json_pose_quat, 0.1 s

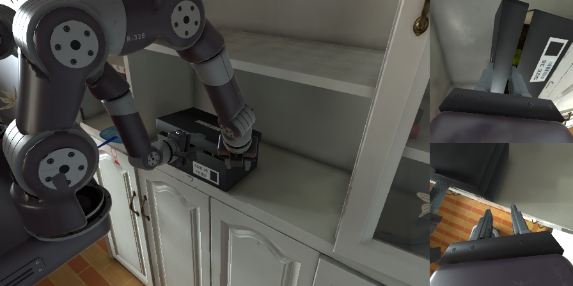R 520 -211 157, 45 25 -86, 48 -88 0, 40. L 546 -42 153, 97 0 -26, -26 3 -97, 35. Camera -90 -604 644, 68 53 -50, 62 -79 0
{"right": {"position": [0.520, -0.211, 0.157], "rotation": [0.066, -0.933, -0.239, -0.260], "gripper": 0.040}, "left": {"position": [0.546, -0.042, 0.153], "rotation": [0.437, -0.549, 0.571, -0.425], "gripper": 0.035}}

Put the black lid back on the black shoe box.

{"left": {"position": [0.544, -0.040, 0.149], "rotation": [0.435, -0.555, 0.564, -0.429], "gripper": 0.025}}
